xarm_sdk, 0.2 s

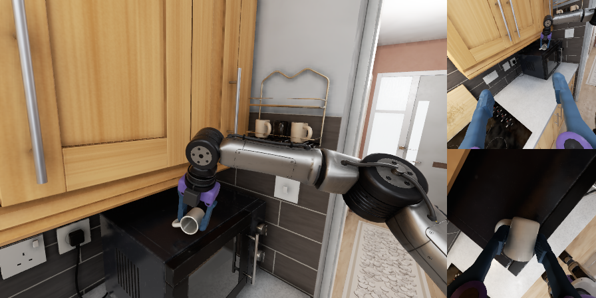R 645 -296 56, 31 -15 -94, -90 -36 -24, 45. L 316 355 214, 69 -70 -19, -71 -70 0, 100. Camera 306 40 332, 59 -78 -20, -79 -61 5
right.set_servo_cartesian([644.5, -295.6, 55.6, -165.5, -14.5, -71.9])
right.set_gripper_position(379)
left.set_servo_cartesian([315.9, 354.9, 214.3, -179.6, -79.0, -45.7])
left.set_gripper_position(850)

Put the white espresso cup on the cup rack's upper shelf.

right.set_servo_cartesian([634.9, -301.8, 79.4, -161.8, -14.3, -80.8])
right.set_gripper_position(295)
left.set_servo_cartesian([315.4, 355.0, 214.5, -179.5, -79.0, -45.8])
